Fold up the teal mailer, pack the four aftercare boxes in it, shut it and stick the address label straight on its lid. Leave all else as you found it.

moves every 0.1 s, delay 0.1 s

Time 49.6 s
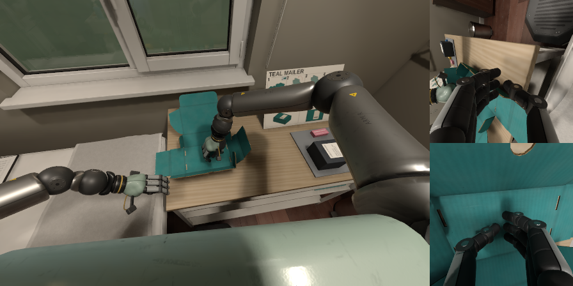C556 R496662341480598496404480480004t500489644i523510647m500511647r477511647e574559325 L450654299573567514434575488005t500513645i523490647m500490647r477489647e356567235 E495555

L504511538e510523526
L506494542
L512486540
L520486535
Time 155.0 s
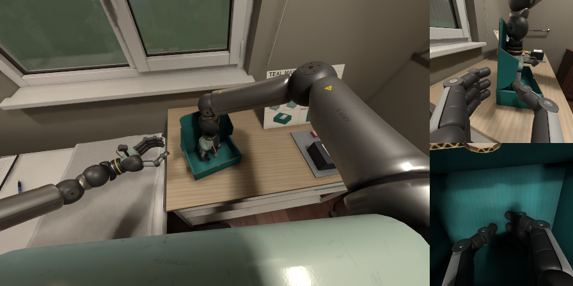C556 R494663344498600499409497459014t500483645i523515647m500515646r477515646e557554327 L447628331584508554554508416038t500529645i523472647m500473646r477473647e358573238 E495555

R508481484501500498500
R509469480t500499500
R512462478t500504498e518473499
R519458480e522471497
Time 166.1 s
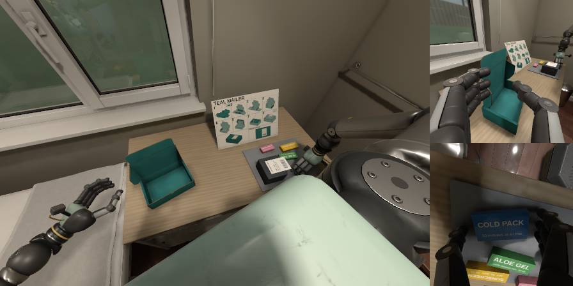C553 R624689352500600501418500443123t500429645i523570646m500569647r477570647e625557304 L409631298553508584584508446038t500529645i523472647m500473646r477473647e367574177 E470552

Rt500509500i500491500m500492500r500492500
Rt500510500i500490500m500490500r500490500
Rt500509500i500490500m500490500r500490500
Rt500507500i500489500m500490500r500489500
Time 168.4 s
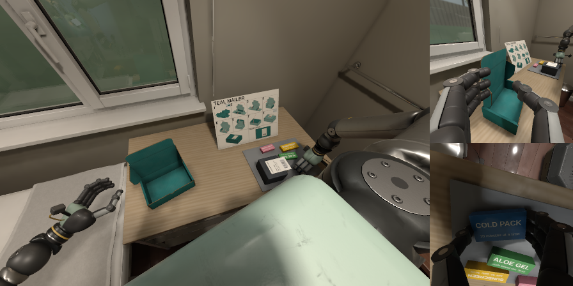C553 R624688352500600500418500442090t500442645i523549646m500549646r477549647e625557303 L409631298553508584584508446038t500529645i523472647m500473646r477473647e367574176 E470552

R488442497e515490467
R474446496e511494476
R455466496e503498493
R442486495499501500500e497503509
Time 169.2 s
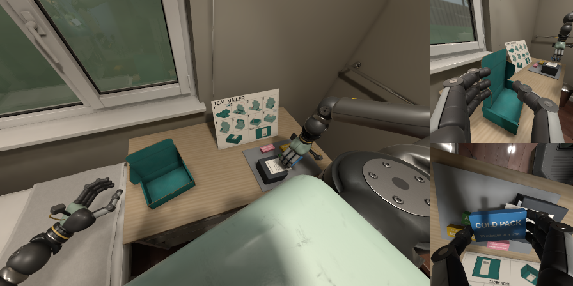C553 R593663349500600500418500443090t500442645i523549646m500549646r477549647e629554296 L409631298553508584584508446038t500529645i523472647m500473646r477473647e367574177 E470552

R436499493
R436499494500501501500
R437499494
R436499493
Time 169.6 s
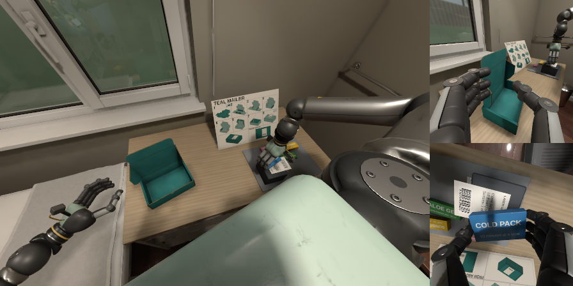C553 R566663347500600501417501444090t500442645i523549646m500549646r477549647e620555312 L409631298553508584584508446038t500529645i523472647m500473646r477473647e367574177 E470552

R435499494e456505545
R436498494500501501500e449499544
R436498494
R437499493
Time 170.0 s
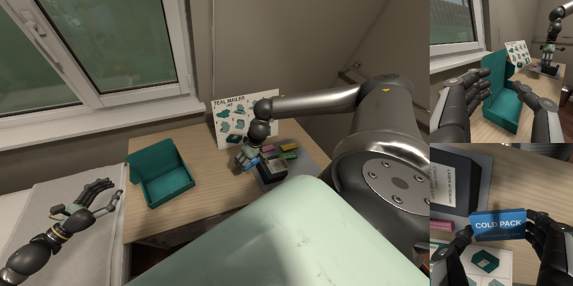C553 R538662344500600500416500445090t500442645i523549646m500549646r477549647e602557331 L409631298553508584584508446038t500529645i523472647m500473646r477473647e367574177 E470552

R437499493500501500500
R436499494
R436499494e435503520
R438499492500501501500e436501514
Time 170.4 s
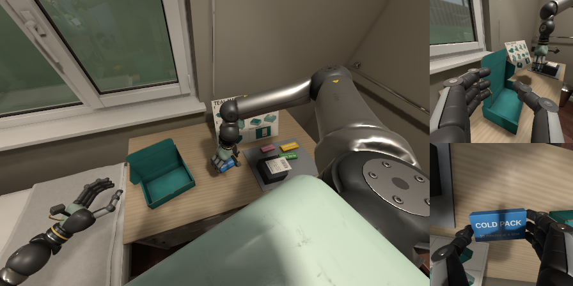C553 R510662342500600500416500446090t500442645i523549646m500549646r477549647e576559344 L409631298553508584584508446038t500529645i523472647m500473646r477473647e367574177 E470552

R438499490e437504508
R439500487
R440502481
R444504477
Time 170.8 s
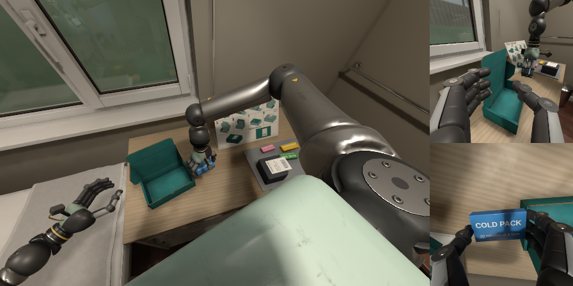C553 R483663338500600500415500447090t500442645i523549646m500549646r477549647e549561348 L409631298553508584584508447038t500529645i523472647m500473646r477473647e368574176 E470552

R445505474
R450505473e444508485
R458504475e452506484
R467502481e464503486
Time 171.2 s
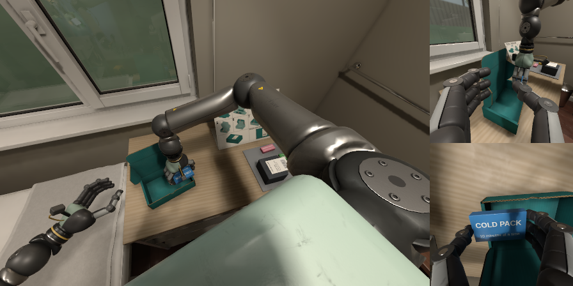C553 R459665327500600500415500447090t500442645i523549646m500549646r477549647e524565344 L410631298553508584584508446038t500529645i523472647m500473646r477473647e368574176 E470552

R483501490e479504491
Re493502497
hold
hold
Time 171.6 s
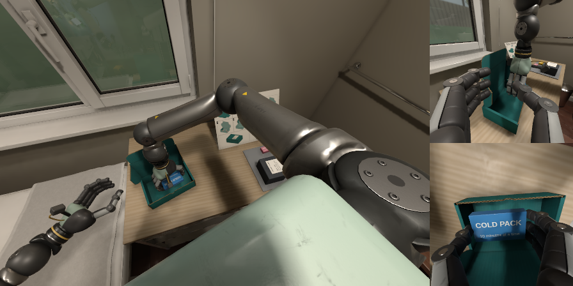C553 R450666322500600500415500447090t500442645i523549646m500549646r477549647e515566340 L410631298553508584584508446038t500529645i523472647m500473646r477473647e368574177 E470552

hold
hold
hold
hold
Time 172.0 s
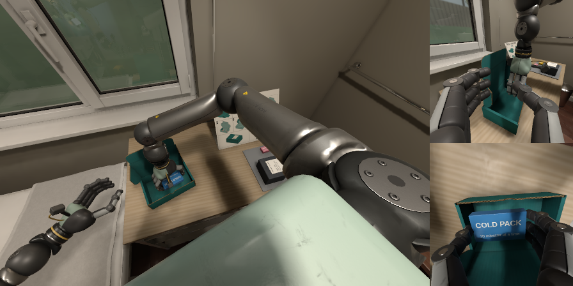C553 R450666322500600500415500447090t500442645i523549646m500549646r477549647e515566340 L410631298553508584584508446038t500529645i523472647m500473646r477473647e368574176 E470552

hold
R488504510
R475510519
R473521519
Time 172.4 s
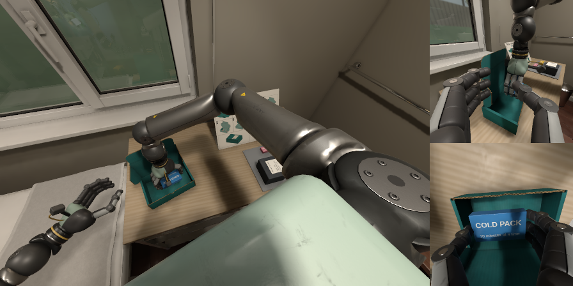C553 R445667325499600500415500447090t500442645i523549646m500549646r477549647e513566340 L410631298553508584584508446038t500529645i523472647m500473646r477473647e367574177 E470552

R478531515
R489537508
R498536502501500500500
R502530500
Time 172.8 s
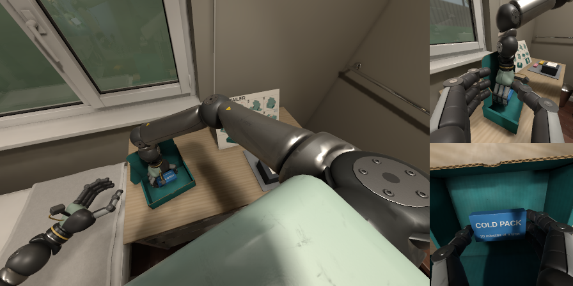C553 R438681330500600500415500447090t500442645i523549646m500549646r477549647e504573332 L410631298553508584584508446038t500529645i523472647m500473646r477473647e368574176 E470552

R502522500
R502512500
hold
hold
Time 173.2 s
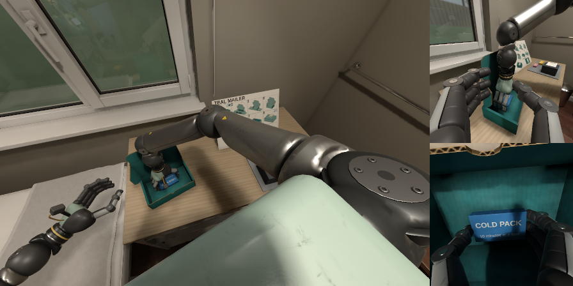C553 R438690330500600500415500447090t500442645i523549646m500549646r477549647e501580329 L410631298553508584584508446038t500529645i523472647m500473646r477473647e368574177 E470552

hold
Rt500506501i500497500m500498500r500497500
Rt500499500i500499500m500499500r500499500
Ri500501500m500501500r500501500
Rm500501500r500501500
Rt500499500i500501500m500501500r500501500
R501499499i500501500m500502500r500501500
Rt500496500i500506500m500506500r500506500
Rt500493500i500511500m500510500r500510500
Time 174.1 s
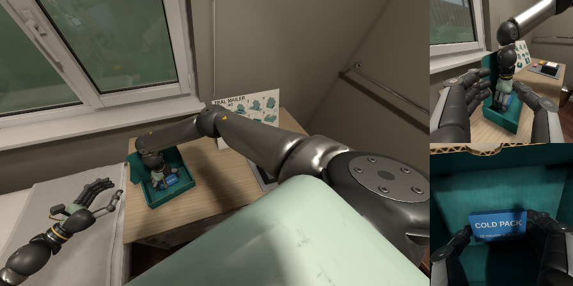C553 R438689330500600501415500447095t500439644i523551646m500551646r477551646e501580329 L410631298553508584584508446038t500529645i523472647m500473646r477473647e368574177 E470552

Rt500491500i500512500m500512500r500512500
Rt500494501i500511500m500511500r500512500
Rt500493501i500511500m500509501r500511500
Rt500494500i500506501m500510500
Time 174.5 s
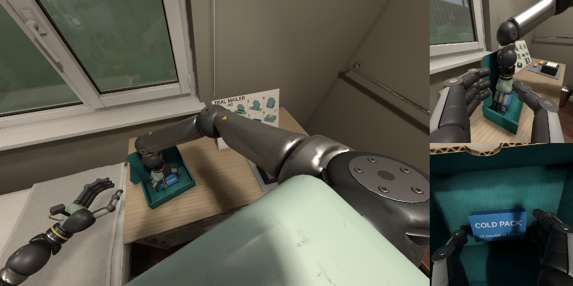C553 R438689330500600501415500447117t500430645i523565646m500565647r477565647e501580329 L410631298553508584584508446038t500529645i523472647m500473646r477473647e368574177 E470552

Rt500496500i500506501m500507500r500506500
Rt500497500i500504500r500504500
hold
hold
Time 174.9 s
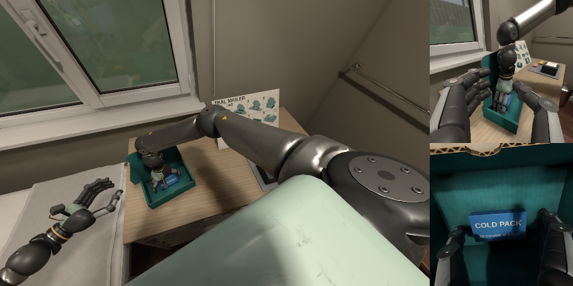C553 R438689330500600501415500447126t500425645i523573647m500574647r477574646e501580329 L410631298553508584584508446038t500529645i523472647m500473646r477473647e368574177 E470552

Ri500501500
hold
R502490500
R502474500e502483508
R507461495
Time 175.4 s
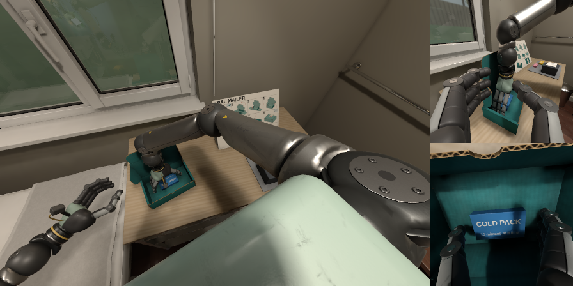C553 R438687330500600501415501447126t500424645i523574647m500574647r477574647e502579329 L410631298553508584584508446038t500529645i523472647m500473646r477473647e368574177 E470552

R516456486
R530458483
R544466485
R553478497
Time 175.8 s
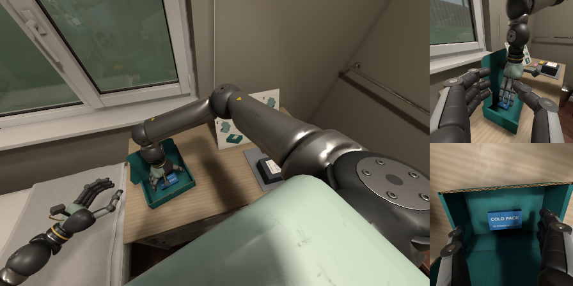C553 R447669325500600501415500447126t500424645i523574647m500574647r477574647e510569338 L410631298553508584584508446038t500529645i523472647m500473646r477473647e368574177 E470552

R557490515e552489520
R558498526e554491516
R558500529e556492512
R560500528499501500500
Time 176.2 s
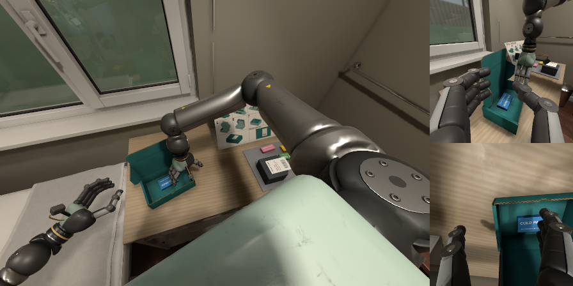C553 R471665332500600501415500447126t500424645i523574647m500574647r477574647e533564346 L410631298553508584584508446038t500529645i523472647m500473646r477473647e368574177 E470552

R560499524499503500500
R563498521500504499500
R563498518500505499500
R563498517500506500500e558493489
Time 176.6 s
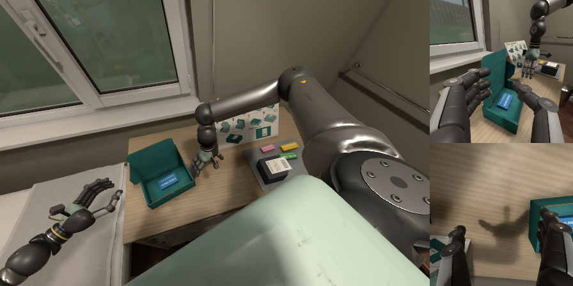C553 R496665342500600500413500451126t500424645i523574647m500574647r477574647e559562348 L409631298553508584584508446038t500529645i523472647m500473646r477473647e367574176 E470552

R563498517500506500500e556491485
R562498516500505500500
R564499515500505500500
R563498516500506500500
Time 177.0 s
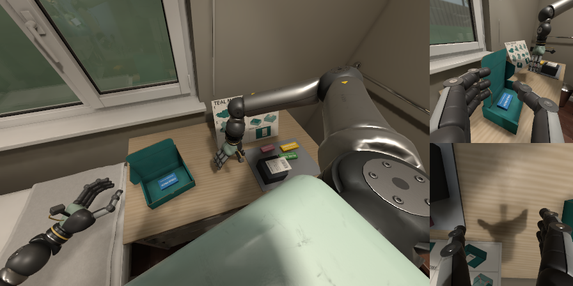C553 R523664350499600500409500458126t500424645i523574647m500574647r477574647e585559341 L409631298553508584584508446038t500529645i523472647m500473646r477473647e367574176 E470552

R563498516500506499500
R563498516500506499500
R563498515500505500500
R561498515501505500500
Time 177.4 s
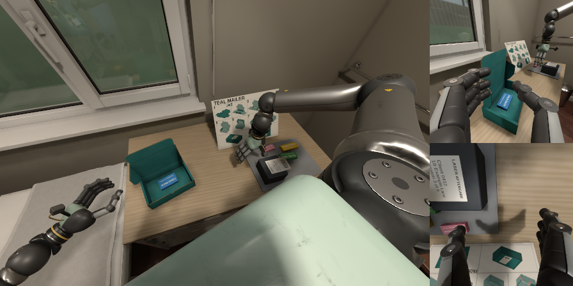C553 R550664357500600500406500466126t500424645i523574647m500574647r477574647e605557328 L409631298553508584584508446038t500529645i523472647m500473646r477473647e367574177 E470552

R563498515500506499500
R562498515500506499500
R562498516500506500500
R560497515500505500500
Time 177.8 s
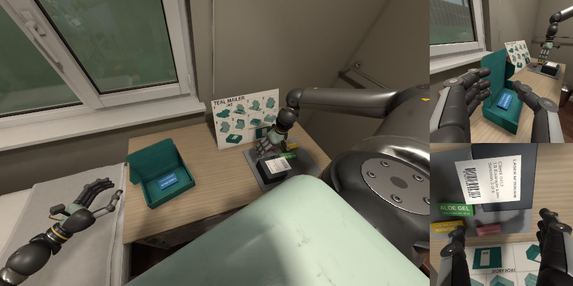C553 R577663364500600500403500474126t500424645i523574647m500574647r477574647e617556316 L409631298553508584584508446038t500529645i523472647m500473646r477473647e367574177 E470552

R559497514500505500500
R554498513501505499500
R544498511501504499500
R529498507
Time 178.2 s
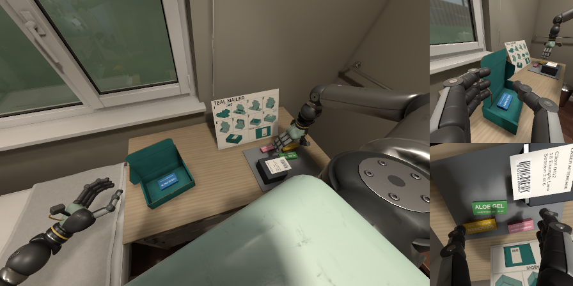C553 R601662371500600500402500481126t500424645i523574647m500574647r477574647e622555310 L409631298553508584584508446038t500529645i523472647m500473646r477473647e367574177 E470552

R512499502500501500500
R502499499
hold
hold
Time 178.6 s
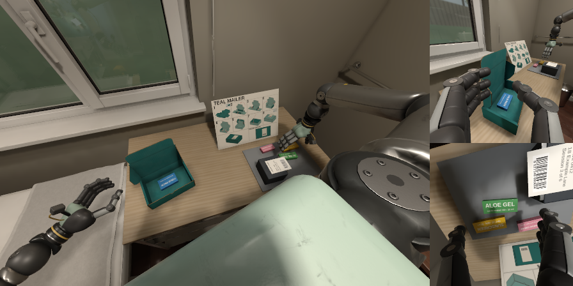C553 R607662372499600500401499483126t500424645i523574647m500574647r477574647e622555309 L409631298553508584584508446038t500529645i523472647m500473646r477473647e367574177 E470552

hold
hold
R499499499
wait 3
R500517498
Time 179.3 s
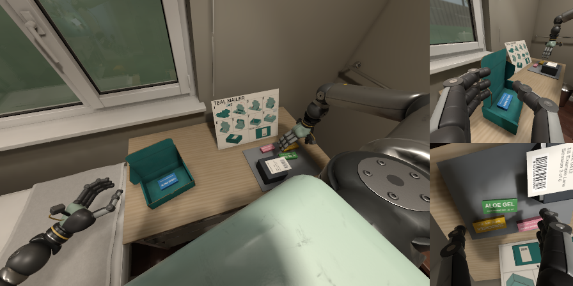C553 R606662372500600500401500483126t500424645i523574647m500574647r477574647e622555309 L409631298553508584584508446038t500529645i523472647m500473646r477473647e367574177 E470552

R501536498
R501545499
R501546500
R501539499
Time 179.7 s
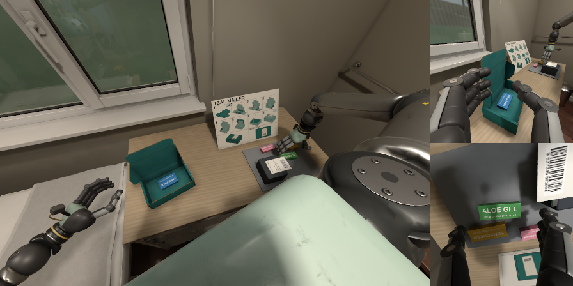C553 R607675372500600500401500483126t500424645i523574647m500574647r477574647e619557314 L409631298553508584584508446038t500529645i523472647m500473646r477473647e367574177 E470552

R501528498
R500513498
hold
R500499499
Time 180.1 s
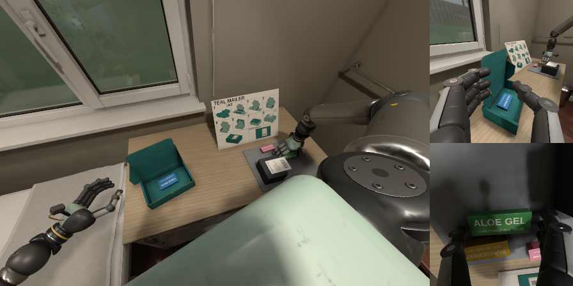C553 R607688372500600500401500483126t500424645i523574647m500574647r477574647e614562319 L409631298553508584584508446038t500529645i523472647m500473646r477473647e367574176 E470552

hold
Rt500502500i500498500m500498500r500498500
Rt500506500i500495500m500495500r500495500
Rt500508500i500492500m500492500r500492500
Rt500510500i500490500m500490500r500490500
